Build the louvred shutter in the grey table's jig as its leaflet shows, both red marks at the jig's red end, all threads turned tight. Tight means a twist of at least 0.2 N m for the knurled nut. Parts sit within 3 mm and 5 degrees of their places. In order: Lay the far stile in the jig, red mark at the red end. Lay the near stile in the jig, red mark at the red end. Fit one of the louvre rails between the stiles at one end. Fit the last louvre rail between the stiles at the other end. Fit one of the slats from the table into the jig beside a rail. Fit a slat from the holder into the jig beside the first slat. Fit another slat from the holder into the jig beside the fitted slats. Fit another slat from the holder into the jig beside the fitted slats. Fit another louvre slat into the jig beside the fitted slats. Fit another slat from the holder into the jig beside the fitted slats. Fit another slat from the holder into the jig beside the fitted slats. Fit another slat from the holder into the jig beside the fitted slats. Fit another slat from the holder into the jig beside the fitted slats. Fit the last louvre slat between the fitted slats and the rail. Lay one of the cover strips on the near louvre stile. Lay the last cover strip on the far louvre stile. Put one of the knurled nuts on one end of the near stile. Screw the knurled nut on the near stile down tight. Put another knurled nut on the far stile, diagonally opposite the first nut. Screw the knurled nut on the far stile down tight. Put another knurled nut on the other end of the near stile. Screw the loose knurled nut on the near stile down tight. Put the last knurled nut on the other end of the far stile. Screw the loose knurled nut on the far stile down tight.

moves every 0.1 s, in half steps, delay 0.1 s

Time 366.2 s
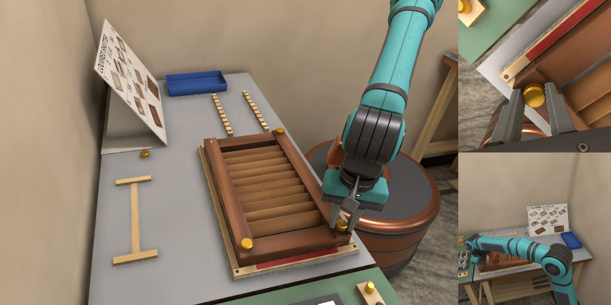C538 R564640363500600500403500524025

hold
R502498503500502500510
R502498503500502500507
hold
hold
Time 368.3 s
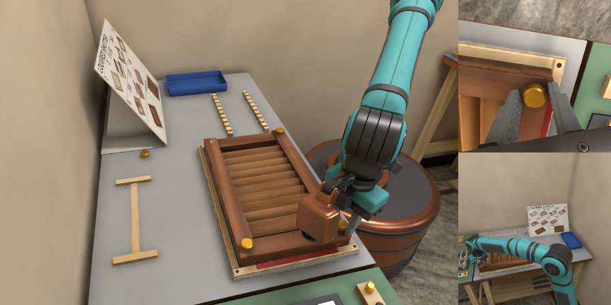C538 R564640363500600500567500426032

R501496502498374501500
R501498502500374500500
R502498503499376498500
R501498502499376498500
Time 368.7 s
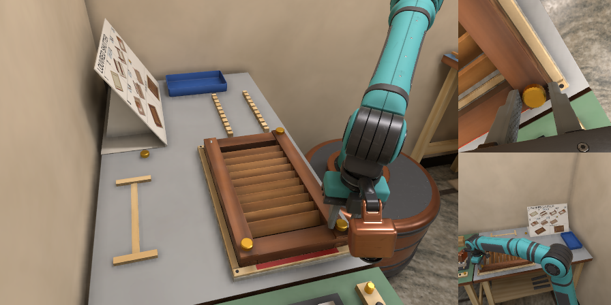C538 R564640363500600500600500499032

R501496502500376500500
R501496502500376500500
R501496502500376500500
R501498502500376500500
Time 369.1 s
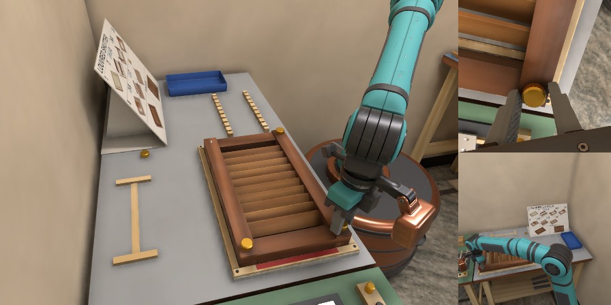C538 R564640363500600500570500572032

R501498502500376500500
R501498502500376500500
R501496502502376499500
R502496503500376500500
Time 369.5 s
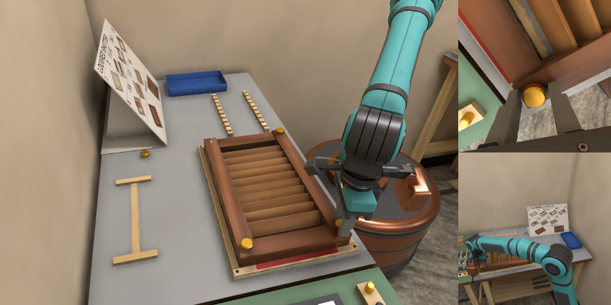C538 R564640363500600500496500600032

R501496502500376500500
R502496503500388500468
R501498502501430502500
R501498502501470502500
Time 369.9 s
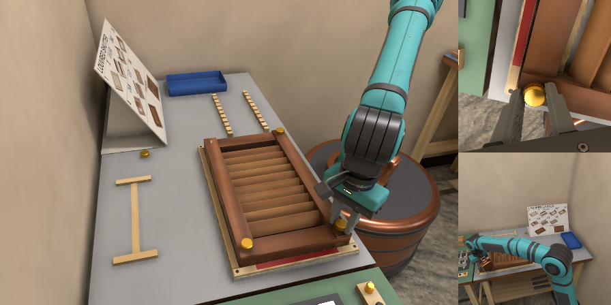C538 R564640363500600500428501569025

hold
R501498502500514500500
R501498502500556500500
R501498502500596500500
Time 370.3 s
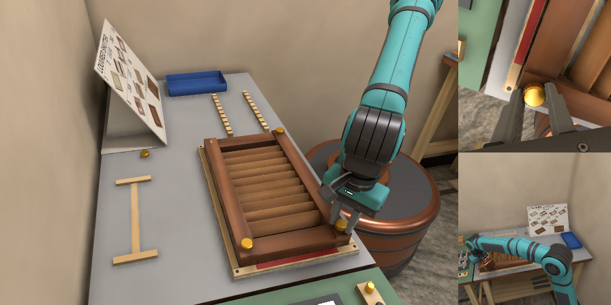C538 R564640363500600500428500569025

R501498502500618500500
R501498502500624500500
R501498502500624500500
R501498502500624500500
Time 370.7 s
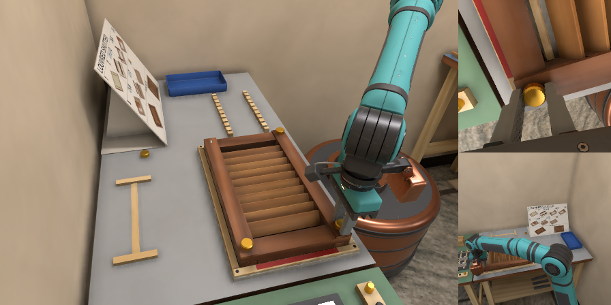C538 R564640363500600500495500600025

R501498502500624500500
R502498503500624500500
R502498503500626500500
R502498503500626500500
